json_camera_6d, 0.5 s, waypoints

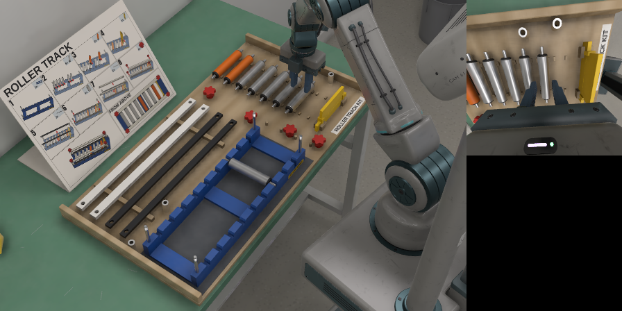R 180 -189 1741, 3 65 76, 81 42 -40, 31. Base. Camera 2088, -4 -65 -76
{"arm": {"position": [0.180, -0.189, 1.741], "rotation": [0.584, -0.625, 0.517, 0.811, 0.425, -0.403], "gripper": 0.031}, "base": [0.000, 0.000, 0.000]}

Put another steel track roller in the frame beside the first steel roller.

{"arm": {"position": [0.182, -0.160, 1.772], "rotation": [0.591, -0.622, 0.513, 0.806, 0.430, -0.407], "gripper": 0.031}, "base": [0.000, 0.000, 0.000]}
